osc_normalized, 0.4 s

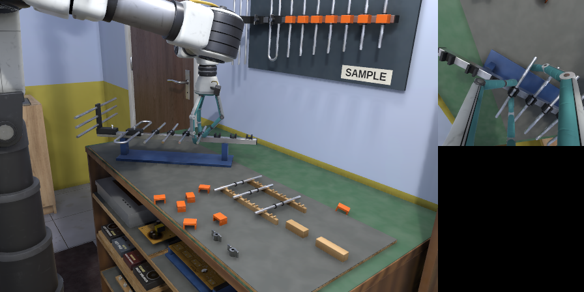R 588 21 105, 0 0 -100, -72 70 0, 70, tips 0 10 191, 49 28 199, -49 29 200. Base. Camera -85 -903 453, 59 75 -32, 79 -61 2

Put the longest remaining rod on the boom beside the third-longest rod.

[0.000, 0.000, 0.000, 0.000, 0.000, 0.000, 0.29, 0.000, -0.075, 0.032, -0.006, -0.009, 0.000, 0.004, -0.019, 0.000, 0.000, 0.000, 0.000]
